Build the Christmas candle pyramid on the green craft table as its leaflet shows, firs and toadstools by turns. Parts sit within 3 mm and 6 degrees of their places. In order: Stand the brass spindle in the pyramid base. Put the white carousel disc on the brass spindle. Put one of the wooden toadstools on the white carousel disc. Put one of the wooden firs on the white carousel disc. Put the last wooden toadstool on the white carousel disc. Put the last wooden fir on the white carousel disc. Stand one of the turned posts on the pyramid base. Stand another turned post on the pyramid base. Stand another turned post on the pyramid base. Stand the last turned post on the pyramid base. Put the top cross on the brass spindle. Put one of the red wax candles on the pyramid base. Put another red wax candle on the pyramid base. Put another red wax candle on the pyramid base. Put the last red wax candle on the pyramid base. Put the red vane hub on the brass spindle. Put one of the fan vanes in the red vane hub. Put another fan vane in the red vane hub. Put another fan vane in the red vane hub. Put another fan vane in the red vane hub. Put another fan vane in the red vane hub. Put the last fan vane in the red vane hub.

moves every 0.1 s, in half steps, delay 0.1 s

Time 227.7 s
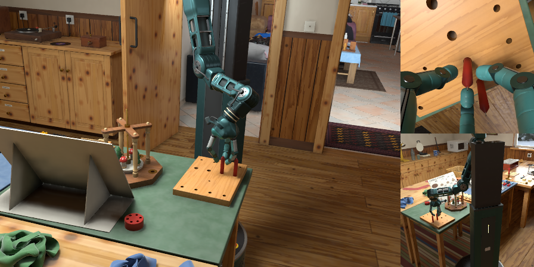C522 R531651578500600499598500521028t500477652i519511652m481511652e513580636

Rt500510500i492495500m508495500
Rt500503499i495497498m505497498
Rt500501500i499500500m501499500
Rt500503500i497499500m503499500
Rt500506498i494497498m506497498
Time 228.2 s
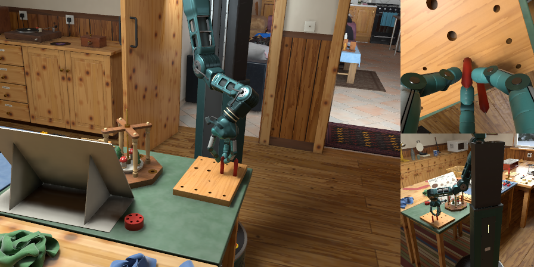C522 R531651578500600499598500521015t500484652i514508652m487508652e513580637

Rt500501500i499500500m501500500
Rt500502499i498499499m502499499
Rt500507497i491495495m509495495
Rt500513493i484490490m516491490
Rt500514493i482490489m517490489
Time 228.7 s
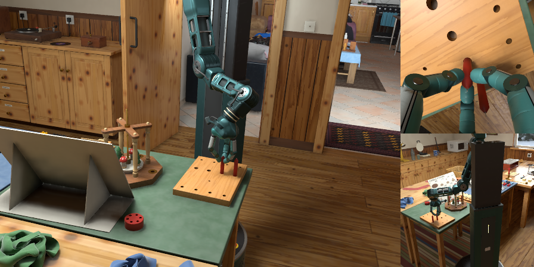C522 R531651578500600499598500521009t500487651i511506651m489506651e513580637

hold
hold
R500478500
R500458500
R498448501
R494450502500502500500
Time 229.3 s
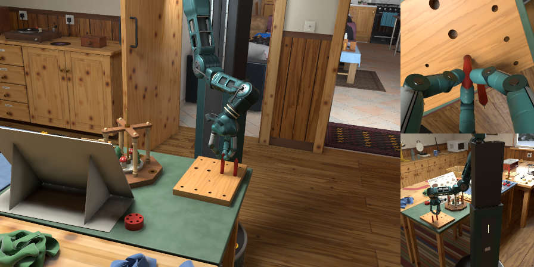C522 R531645578500600499598500521008t500488651i511506651m489506651e512581638

R478458508500504500500
R456470514500506500500
R428480525500510500500
R405484531498514501500
R392486536498518501500
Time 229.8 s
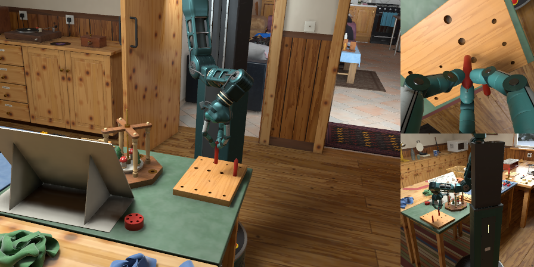C522 R520637582500600499599500515008t500488651i511506651m489506651e505584645

R391486539499520503500
R393482540499522503500
R393478540499524503500
R395474544498526501500
R397472549498528501500
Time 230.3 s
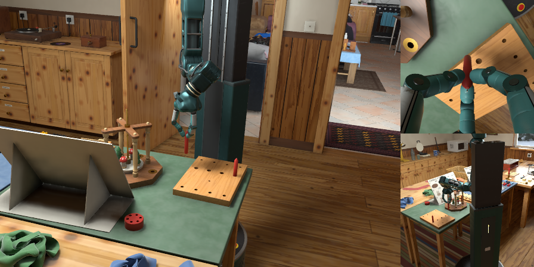C522 R491632592500600497600500496008t500488651i511506651m489506651e498586658

R401474556498532501500
R405478561499536503500
R411488559499540503500
R414498551500544500500
R426516530500548500500
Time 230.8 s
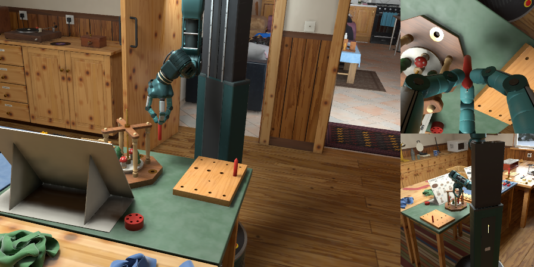C522 R467627607499600496594499465008t500488651i511506651m489506651e498586665

R437534509498552501500
R446554486498552501500
R454564474498548501500
R473560478500532500500
R489548489500516500500
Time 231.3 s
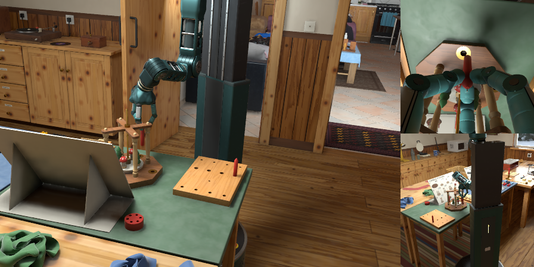C522 R452638607498600495570497429008t500488651i511506651m489506651e494586656

R499526496
hold
hold
hold
R498500501
